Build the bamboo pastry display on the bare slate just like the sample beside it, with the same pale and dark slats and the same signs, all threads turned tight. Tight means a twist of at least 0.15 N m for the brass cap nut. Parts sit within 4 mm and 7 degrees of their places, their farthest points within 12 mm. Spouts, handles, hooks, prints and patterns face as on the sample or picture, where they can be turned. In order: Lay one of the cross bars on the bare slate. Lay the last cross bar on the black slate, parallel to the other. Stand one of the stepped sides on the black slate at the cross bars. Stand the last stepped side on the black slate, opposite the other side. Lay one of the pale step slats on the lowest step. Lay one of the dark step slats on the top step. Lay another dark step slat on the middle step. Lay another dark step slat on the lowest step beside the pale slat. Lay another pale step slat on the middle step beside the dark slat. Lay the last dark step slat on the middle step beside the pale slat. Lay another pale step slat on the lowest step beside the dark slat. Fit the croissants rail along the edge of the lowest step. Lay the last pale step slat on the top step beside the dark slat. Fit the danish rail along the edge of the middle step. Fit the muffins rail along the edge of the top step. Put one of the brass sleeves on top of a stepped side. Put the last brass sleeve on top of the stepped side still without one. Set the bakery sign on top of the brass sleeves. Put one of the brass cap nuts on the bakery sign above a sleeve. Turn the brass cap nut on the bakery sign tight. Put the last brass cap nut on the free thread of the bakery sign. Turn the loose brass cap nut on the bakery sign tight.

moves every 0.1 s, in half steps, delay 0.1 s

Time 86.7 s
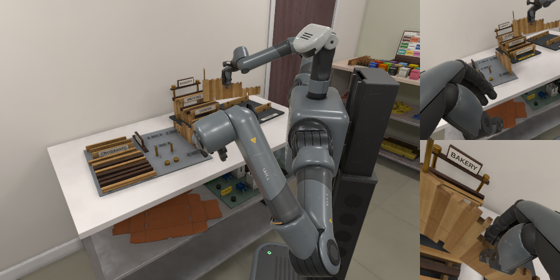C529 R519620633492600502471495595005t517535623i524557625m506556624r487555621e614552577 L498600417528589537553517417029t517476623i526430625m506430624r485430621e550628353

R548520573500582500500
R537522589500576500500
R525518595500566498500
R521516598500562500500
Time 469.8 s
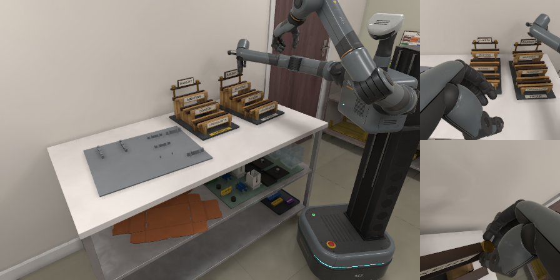C529 R545625729501600503509497600018t516532623i525567624m506565624r487541559e623598662 L574549540537585538582490444030t517476623i526430625m506430624r485430621e620566454

R506500501498402500500t500499499i500503500m500502499
R502500498498394500500i500501500m500502500
R500498498500396500500i500499500m500500501e565456520
R500496498500400502500t500499500i500497500r500500501
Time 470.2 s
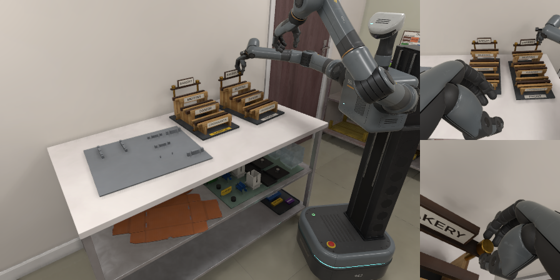C529 R547626729500600502442498581022t516530622i526569624m506567623r487540559e642594672 L575549540537585538582490443030t517476623i526430625m506430624r485430621e619566454

R502494500498406502500t500497500r500500502
R503496505498412502500t500497501
R502500502500422502500i500497500
R498502498500454502500
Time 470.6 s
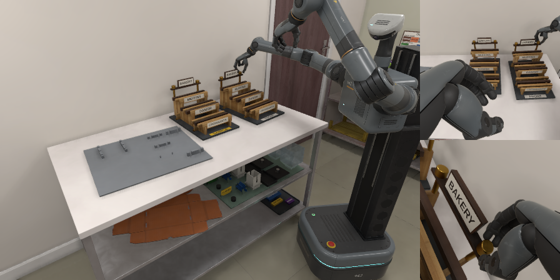C529 R547625729498600500404498527024t516528623i525568624m506567624r487540561e643592672 L574549540537585538582490443030t517476623i526430625m506430624r485430621e619566454

hold
hold
Ri500501500
hold
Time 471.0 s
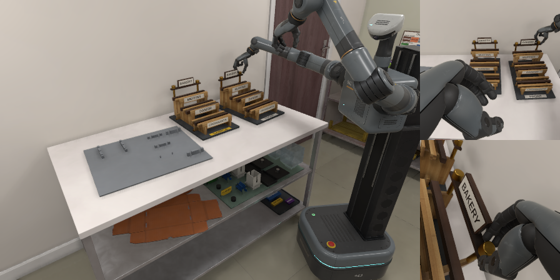C529 R546625729497600499401497514023t516527623i525566624m506567624r487540561e637594670 L574549540537585538582490444030t517476623i526430625m506430624r485430621e619566454

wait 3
Rm500499499
R502500500
hold
hold
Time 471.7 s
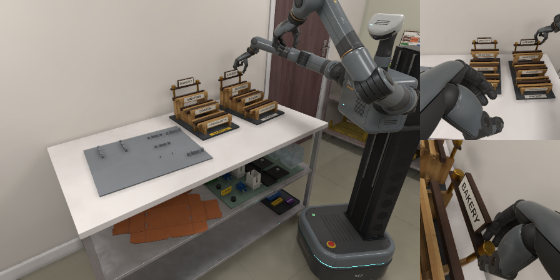C529 R546625729497600499401497514024t516527623i525567624m506567624r487540561e638594670 L574549540537585538582490444030t517476623i526430625m506430624r485430621e619566454

Rt501500501m500502501r500500505
R500498500500506500500t501504500i500496500
R502498500500536500500t501504500
R500498500500566500500t500501500i500501500r500500502e560488518
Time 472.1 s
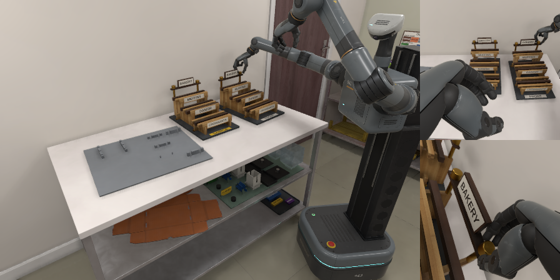C529 R547625729497600499401497516024t516528624i525567624m506568624r487540565e638594670 L574549540537585538582490444030t517476623i526430625m506430624r485430621e619566454

R501500496500580500500t501507498i500498499m500496499r500500499
R498502498500588500500t502517494i499492497m500491497r500500497
R496502497500594500500t503527489i499485496m500486495
R496502499500600500500t503526489i499484495m500487495r500500497
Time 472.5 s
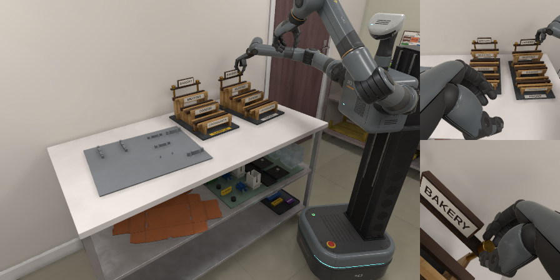C529 R547626729499600501425498566017t517533622i525567624m506566624r487540565e646591673 L575549540537585538582490443030t517476623i526430625m506430624r485430621e619566454

R498502502500604500500i499484495m500487495r500500497
R499502504500606500500m500488495
R498502500502590500500t502516495i499491498m500493498r500500499
R498500498502550498500t500503499i500499500m500499500r500500501
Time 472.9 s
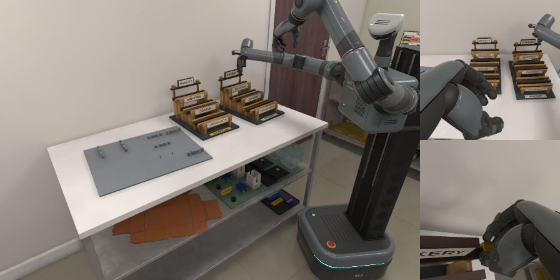C529 R546625729500600502500498600015t517534622i525565624m506565623r487540561e630598667 L574549540537585538582490444030t517476623i526430625m506430624r485430621e620566454

R502502500500500500500t500499500i500501500m500501500r500500502
R505502503498448500500t500499500i500502500m500501500
R507502504498414500500t500499500m500502500e607482557
R506500501500398500500e605464548
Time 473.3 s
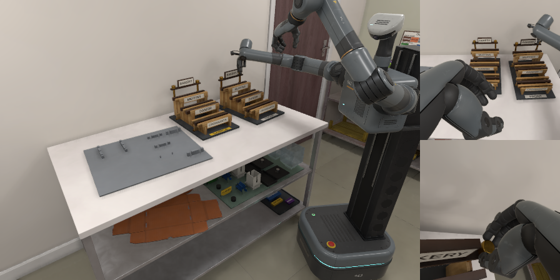C529 R546626729501600503488497599019t517531623i525568624m506566624r487540563e629598666 L574549540537585538582490443030t517476623i526430625m506430624r485430621e620566454

R502498498500394500500t500501499m500500499
R498496498500398502500
R498494500500402502500m500499500
R500494500500408502500i500499499
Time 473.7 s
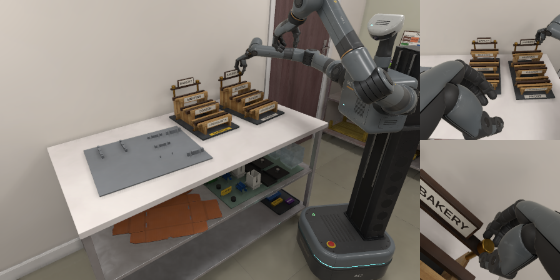C529 R547626729499600502424498565020t517531622i526569625m506567623r487540563e646592673 L574549540537585538582490443030t517476623i526430625m506430624r485430621e619566454

R500496502500410502500t500497501m500502501r500500503
R500500500498434502500t500497502r500500504
Rt501510498i499493499m500494499r500500502
R502498500502518500500t503526490i499486497m500487495r500500497
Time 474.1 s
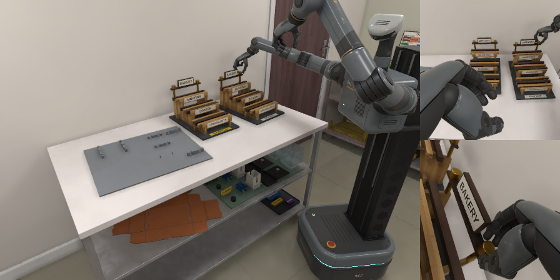C529 R546625729497600499401497515023t517529623i525568624m506568624r487540566e638595670 L574549540537585538582490444030t517476623i526430625m506430624r485430621e619566454

R504496501502558500500t505535483i499482494m500482492r500500497
R502498498500578500500t504531486i499485495m500486494r500500497
R498498498500588500500t503528488i499484495m500485494r500500497
R496500497500594500500t503526489i499485496m500486495
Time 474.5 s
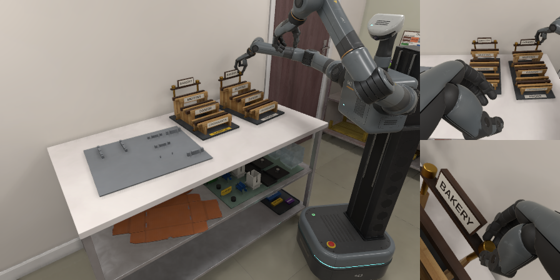C529 R547626729498600501416498555015t517534622i525565624m506565623r487540563e646593673 L575549540537585538582490444030t517476623i526430625m506430624r485430621e619566454

R496500497500600500500t503524490i499487496m500487495r500500497
R498500500500602500500t502520493i499488497m500489496r500500497
R498502502500604500500t502517494i499490497m500491496
R498502500500598500500t501512496i499493498m500493497
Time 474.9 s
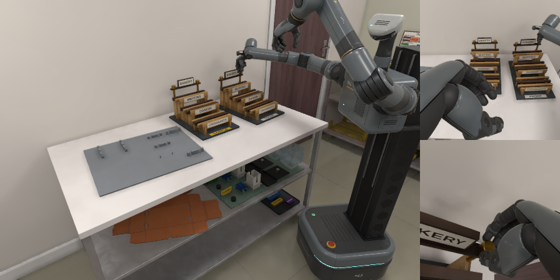C529 R546626729500600502466498594015t517533622i525565624m506565624r487540559e638596670 L574549540537585538582490444030t517476623i526430625m506430624r485430621e619566454

R498500498502562498500t500505498i500498499m500498499r500500501
R500500498502516498500t500500499i500501500m500501500
R506500501500464500500t500499500i500502500m500501500e557494532
R507500504498422502500i500502500m500502500
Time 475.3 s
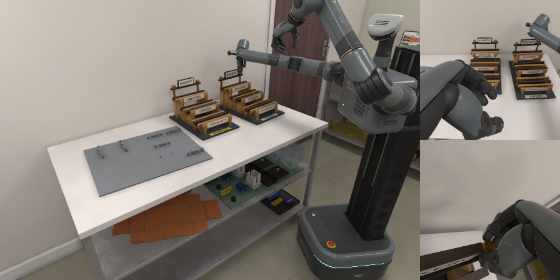C529 R545626729501600503508497600018t517531622i525566624m506566624r487540559e622599662 L574549540537585538582490444030t517476623i526430625m506430624r485430621e619566454

R506500501498400500500t500499500i500503500m500502500
R504498499500394500500t500499500
R500496498500396502500e565462520
R498496498500400502500
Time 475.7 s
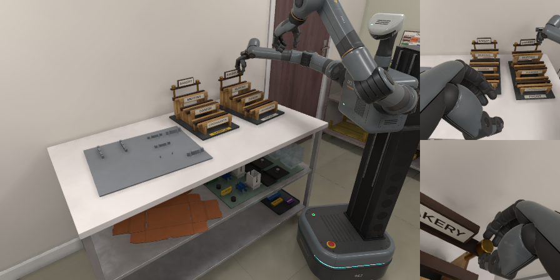C529 R547626729500600502441498581023t517529623i526569624m506568624r487540559e643594672 L575549540537585538582490443030t517476623i526430625m506430624r485430621e619566454

R500494500500406502500
R499496504500410502500
R499500504500426502500t500502501i500497500m500497500r500500507
R498504498500460500500m500496500
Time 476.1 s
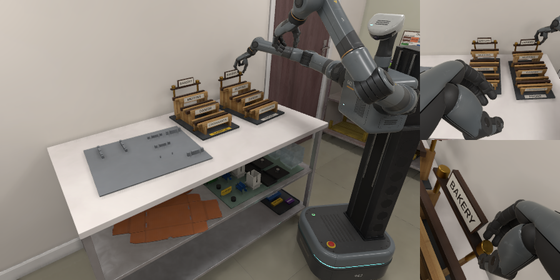C529 R547625729497600500403497525023t517529623i526569624m506568624r487540560e643594672 L575549540537585538582490443030t517476623i526430625m506430624r485430621e619566454

R500498498500502500500i500497501
R504496501500548500500t500498500i500496500m500497500
R502498498500578500500t500501500i500501500m500500501
R499502496500588500500t501511497i500495498m500496498r500500499
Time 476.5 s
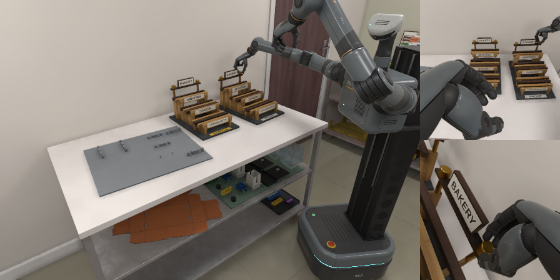C529 R547626729498600500407498538020t517529624i525566625m506565624r487540566e642594672 L574549540537585538582490444030t517476623i526430625m506430624r485430621e620566454

R497502495500592500500t502520493i499492497m500491496r500500497
R496502497500598500500t502521493i499490497m500490495
R496502499500602500500t502518494m500490496r500500497
R496502501502606500500r500500497
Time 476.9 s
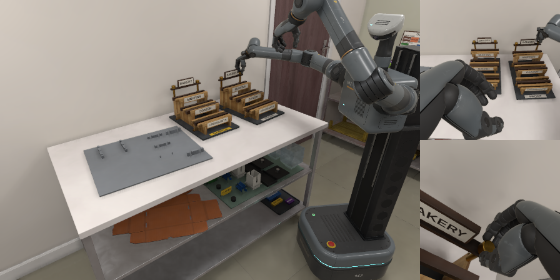C529 R547626729499600501446498584016t517533623i525566624m506565624r487541564e644593672 L574549540537585538582490444030t517476623i526430625m506430624r485430621e619566454

R496502501502604500500t502515495i499493498m500492497
R498500500500570498500t501507498i500497499m500497499r500500501
Rt500501500i500501500m500501500
R502502500500474498500t500499500i500502500m500501500e536492524
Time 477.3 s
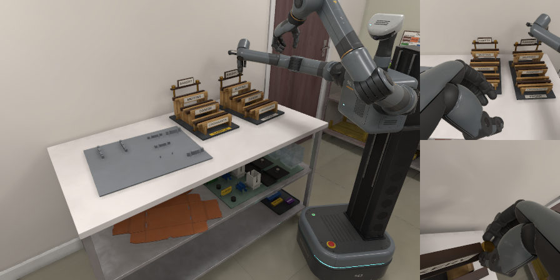C529 R546625729501600502512497599017t516532623i525566624m506565624r487540562e623599662 L574549540537585538582490444030t517476623i526430625m506430624r485430621e620566454

R506502501500428500500t500499500i500502500m500502500
R508500502500402500500t500498500i500503500m500502500
R504498501500394500500i500502500
R500496498500396502500
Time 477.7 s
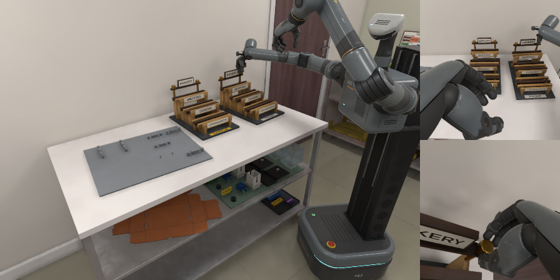C529 R547626729500600503461498592022t516529623i525569624m506567624r487541563e638596670 L575549540537585538582490443030t517476623i526430625m506430624r485430621e619566454

R498496498498400502500
R500494500500404502500
R500496502500410502500
R501498504500422502500t500502500i500499500m500497500r500500504
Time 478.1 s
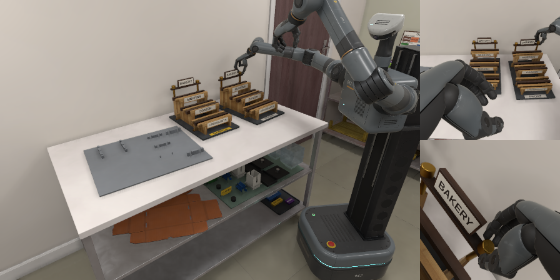C529 R547626729498600501409498542023t516529623i526570624m506568624r487541563e646592673 L574549540537585538582490443030t517476623i526430625m506430624r485430621e619566454

R500502500500452500500i500497500m500496500
R498500498500492500500m500496500r500500503
R502496498500540498500i500497500m500501500
R502498498500574500500t501499500i500497500m500501500
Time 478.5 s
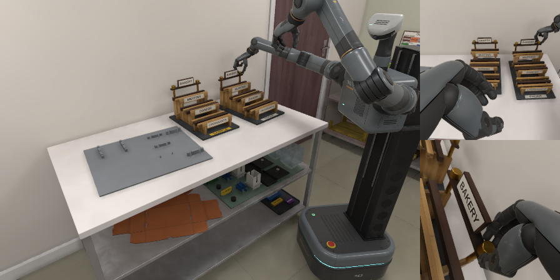C529 R546626729497600499402498520020t516530623i525567624m506565625r487541567e638595670 L574549540537585538582490444030t517476623i526430625m506430624r485430621e619566454

R499502496502588500500t501502499i500501500m500498499
R497502495500592500500t502513497i500495499m500492498r500500498
R496502497500598500500t502523492i499490497m500487495r500500497
R496502499500600500500t503525490i499487496m500486494
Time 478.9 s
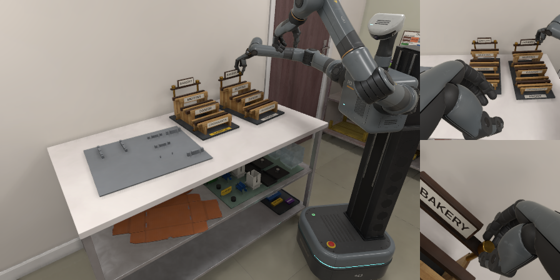C529 R547626729499600501435499576017t517533623i525567624m506565624r487541566e646592673 L575549540537585538582490444030t517476623i526430625m506430624r485430621e620566454

R498502502500604500500t502524491m500487495r500500497
R498502502500604500500t502520493i499491498m500489496r500500497
R496500499502578500500t501510497i500496499m500495498r500500499
R498500498502538498500t500501500i500501500m500501500r500500502
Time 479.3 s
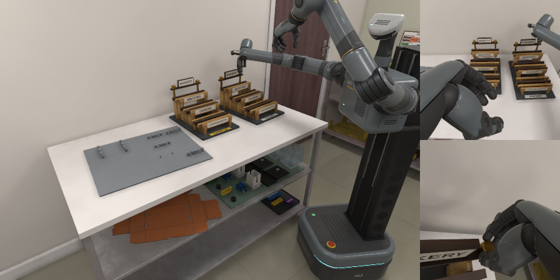C529 R546625729500600502504498600015t517533623i525565624m506564624r487541562e629598666 L574549540536585538582490444030t517476623i526430625m506430624r485430621e620566454

R502502500500486498500t500499500i500501500m500501500
R505502503498436500500t500499500i500502500m500501500e584490548
R506502501498406500500t500498500i500502500m500502500
R504498499500396500500
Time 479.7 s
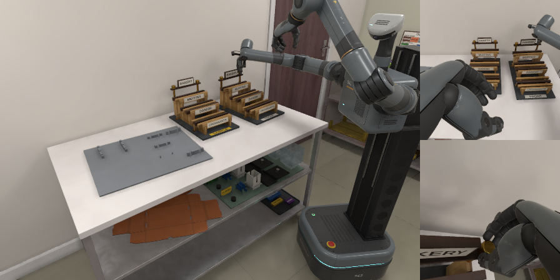C529 R546626729500600503483497598020t517530623i525567624m506566624r487541564e630598667 L574549540537585538582490443030t517476623i526430625m506430624r485430621e620566454

R502496498500396500500t500500499
R500496498500400502500
R500496500498404502500
R500494502498410502500
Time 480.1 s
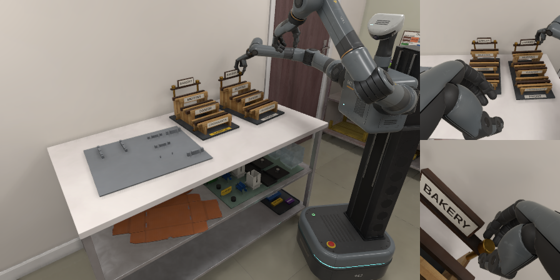C529 R547626729499600502420498560022t517530623i526570624m506568624r487541565e647592673 L574549540537585538582490443030t517476623i526430625m506430624r485430621e619566454

R499496504500416502500 L500500500
R500500500500444502500
Rt500497501i500499500r500500501
R502500498t500497501i500498500
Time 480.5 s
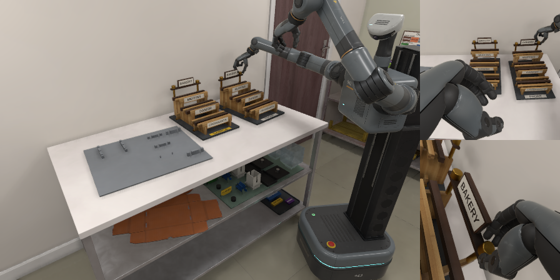C529 R546626729497600499401497514022t517530622i526569624m506568624r487541565e638595670 L574549540537585538582490444030t517476623i526430625m506430624r485430621e620566454

hold
hold
hold
hold
hold
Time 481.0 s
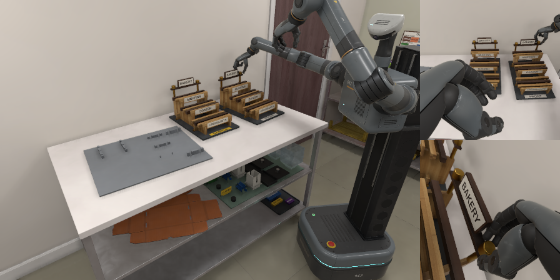C529 R547626729497600499401497514024t517527623i525567624m506568624r487541565e637595670 L574549540537585538582490444030t517476623i526430625m506430624r485430621e620566454

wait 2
Rt500504500i500497500m500495500r500500501
R500500500500506500500
R502498502502534500500i500497500m500499500
R502498500500564500500i500501500m500499499
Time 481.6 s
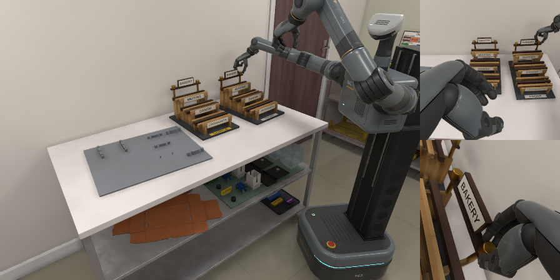C529 R546626729497600499402497519019t517530624i525566624m506565625r487541566e638595670 L574549540537585538582490444030t517476623i526430625m506430624r485430621e620566454

R501500496500582500500t501509497i500497499m500495498r500500499
R499502496500590500500t502516495i499492498m500491497r500500497
R496502497500594500500t502519493i499489497m500489496
R496502499500600502500t502518494i499488497m500488496r500500497
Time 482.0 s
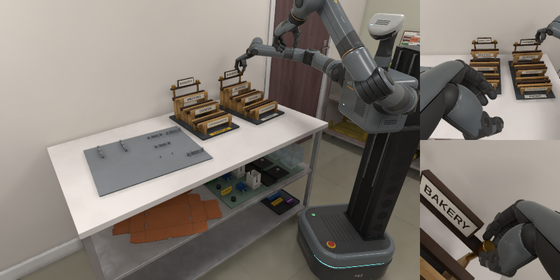C529 R547626729499600502431498573016t517533623i525566624m506565624r487541564e647592673 L575549540537585538582490443030t517476623i526430625m506430624r485430621e620566454

R498502500500604502500m500489496r500500497
R498502502500602500500t501517494i499490497m500490496
R496502499500588498500t501512496i499494498m500494497
R498500498500554498500t500503499i500499500m500499500r500500501
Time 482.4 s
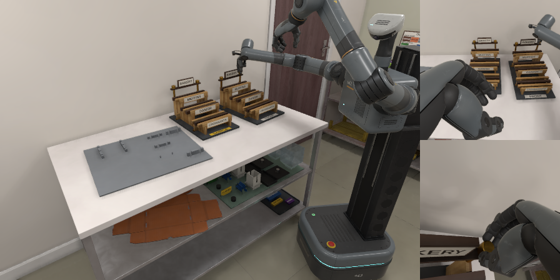C529 R546626729500600503498497600015t517532623i525565624m506563624r487541561e631598667 L574549540537585538582490444030t517476623i526430625m506430624r485430621e620566454

R500502498500506498500t501500500i500501500m500501500r500500502
R504502501498454500500t500499500i500502500m500501500
R506502501498416500500t500499500i500502500m500502500e606484559
R506500501500398500500t500498500i500503500m500503500
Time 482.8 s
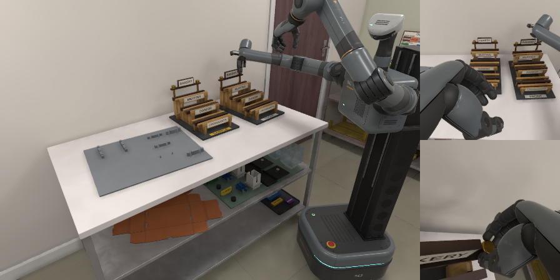C529 R546626729501600503498497600019t518531623i525567624m506565624r487541563e627599665 L574549540537585538582490444030t517476623i526430625m506430624r485430621e620566454

R502498498500396500500
R498496498498398502500
R500494498498402502500
R500494502500406502500
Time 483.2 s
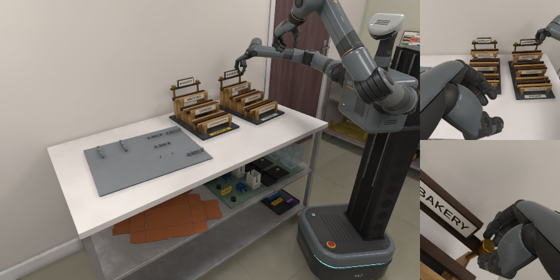C529 R547626729499600501425499566024t517529623i526570624m506568624r487541563e646593673 L575549540537585538582490443030t517476623i526430625m506430624r485430621e619566454

R501496504500410502500t500499500i500499500r500500501
R500500502498432502500t499502500i500496500m500495500r500500504
R498502498500466500500
R500500498502512500500i500495500
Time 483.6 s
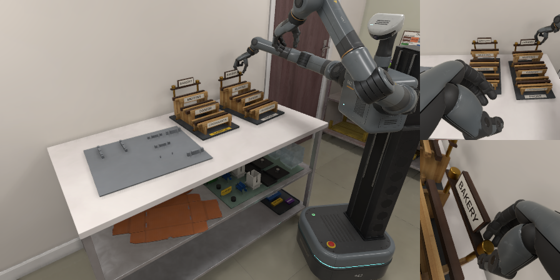C529 R546626729497600499401497515021t517529623i525568625m506566625r487541565e638595670 L574549540537585538582490444030t517476623i526430625m506430624r485430621e620566454

R502498498500554500500t500499500i500501500m500499500
R502498498500578500500t501510498i500496499m500495498r500500499
R499500496500588500500t502519494i499491497m500489495r500500497e527476508
R497502495500594500500t503523491i499487496m500487494
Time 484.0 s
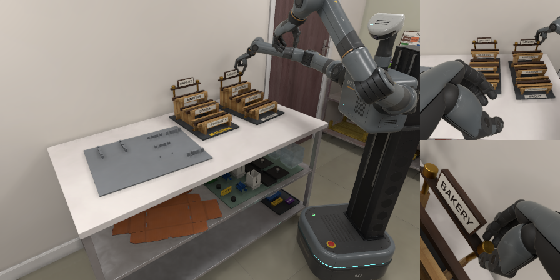C529 R547626729498600501415498553017t517532623i525567625m506565625r487541566e645593673 L575549540537585538582490444030t517476623i526430625m506430624r485430621e620566454

R496502497500598500500t502519493i499488497m500488495r500500497
R498502500502602500500r500500497
R498502502502604500500r500500497
R498502502500600500500t502515495i499491497m500490496
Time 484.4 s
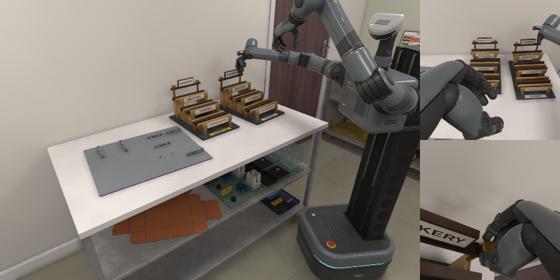C529 R546626729500600502473498596015t517533622i525566624m506564624r487541562e639595671 L574549540537585538582490444030t517476623i526430625m506430624r485430621e620566454

R498500498500570498500t501507498i500497499m500496499r500500501
Rt500501500i500501500m500501500
R502502500502474498500t500499500i500502500m500502500
R505502503500428500500t500499500i500502500m500502500e597490557
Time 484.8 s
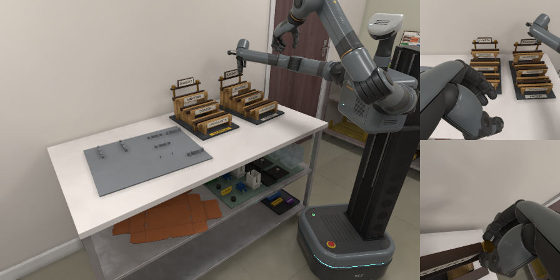C529 R546626729501600502510497599018t517532623i525567624m506565625r487541563e622598661 L574549540537585538582490444030t517476623i526430625m506430624r485430621e620566454

R505500503500402500500t500498500i500502500m500502500
R504496501500396500500i500502500m500502500
R500494498500396502500t500500499i500501500
R498494498500400502500i500499500
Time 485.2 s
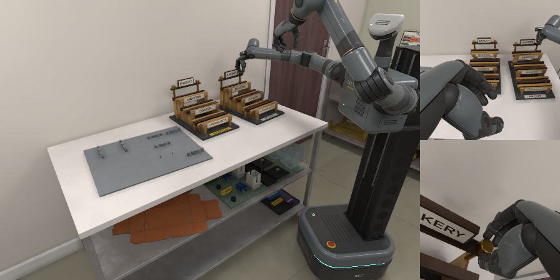C529 R547627729500600502444498583023t517529623i526569624m506567624r487541563e642594672 L575549540537585538582490443030t517476623i526430625m506430624r485430621e619566454

R500494500500406502500
R501496504500410502500
R501498504500420502500t500499501i500501500m500497500r500499504
R500502500500452500500t500500501m500495500
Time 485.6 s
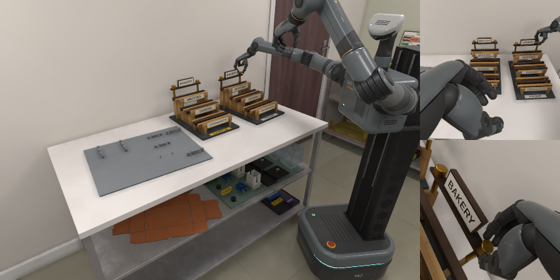C529 R547626729497600500404498528022t517529622i525569625m506568624r487541563e644594672 L575549540537585538582490444030t517476623i526430625m506430624r485430621e619566454

R498500498500492500500t500501501r500500503
R502496498502538498500t500498501i500499500m500500499
R502496498502570500500t501508498i500494499m500497498r500500499
R501500494500584500500t502518494i499490497m500492496r500500497
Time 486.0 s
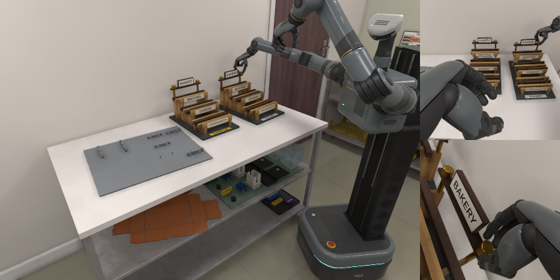C529 R547626729498600501406498534022t517528623i526569625m506565624r487540566e641595671 L574549540537585538582490444030t517476623i526430625m506430624r485430621e620566454

R497502495500592502500t503527490i499486496m500487495
R495504497500596502500t503525489i499485495m500486494r500500497
R496502499500600500500i499486496m500488495r500500497
R496504501500602500500t504525490i499486496m500488495
